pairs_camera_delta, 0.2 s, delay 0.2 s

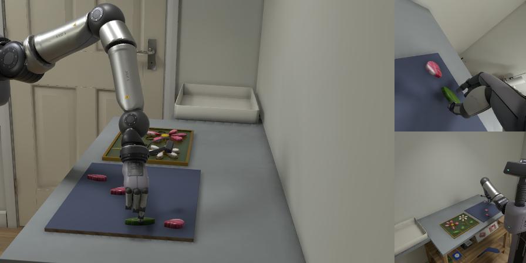R -126 181 1033, -5 95 30, 15 30 -94, 14, tips 12 21 104, 13 58 105, 5 36 62, -8 34 55. Base. Camera 520, 5 -95 -30

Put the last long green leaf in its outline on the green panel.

position x=-1 y=+10 z=+3 rotation rx=-0.1 ry=+0.0 rz=+0.0 grip=-5 thumb thumb_x=+0 thumb_y=+4 thumb_z=+0 index index_x=+0 index_y=-4 index_z=+0 middle middle_x=+0 middle_y=+0 middle_z=+0 ring ring_x=+0 ring_y=+0 ring_z=+0 | base forward=+0 left=+0 turn_left=+0.0
